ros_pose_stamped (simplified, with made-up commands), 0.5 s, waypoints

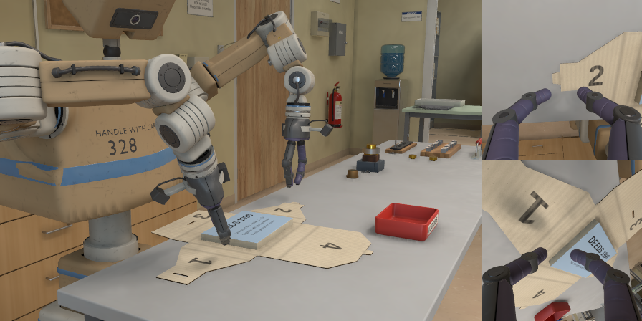R 381 -135 53, -7 53 -84, -69 58 43, 29, tips 0 -27 145, 0 19 146. L 367 244 61, 0 -9 -100, 0 -100 9, 32, tips 0 28 146, 0 -21 146. Base. Camera 826 -891 338, -46 87 -19, 88 47 0
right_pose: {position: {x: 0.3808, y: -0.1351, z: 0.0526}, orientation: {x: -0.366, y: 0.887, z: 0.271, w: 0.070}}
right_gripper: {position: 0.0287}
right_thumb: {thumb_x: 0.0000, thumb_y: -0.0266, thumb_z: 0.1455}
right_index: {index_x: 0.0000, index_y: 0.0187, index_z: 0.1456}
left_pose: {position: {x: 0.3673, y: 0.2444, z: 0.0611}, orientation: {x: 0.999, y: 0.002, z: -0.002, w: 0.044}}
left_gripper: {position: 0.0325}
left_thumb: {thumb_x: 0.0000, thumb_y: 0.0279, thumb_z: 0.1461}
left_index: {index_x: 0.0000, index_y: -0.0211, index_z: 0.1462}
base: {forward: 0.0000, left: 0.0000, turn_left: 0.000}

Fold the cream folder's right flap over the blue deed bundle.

right_pose: {position: {x: 0.3853, y: -0.1833, z: 0.0543}, orientation: {x: -0.231, y: 0.921, z: 0.309, w: 0.043}}
right_gripper: {position: 0.0291}
right_thumb: {thumb_x: 0.0000, thumb_y: -0.0233, thumb_z: 0.1459}
right_index: {index_x: 0.0000, index_y: 0.0227, index_z: 0.1463}
left_pose: {position: {x: 0.3678, y: 0.2434, z: 0.0370}, orientation: {x: 0.999, y: 0.002, z: -0.001, w: 0.045}}
left_gripper: {position: 0.0282}
left_thumb: {thumb_x: 0.0000, thumb_y: 0.0234, thumb_z: 0.1458}
left_index: {index_x: 0.0000, index_y: -0.0218, index_z: 0.1462}
base: {forward: 0.0002, left: -0.0001, turn_left: 0.000}
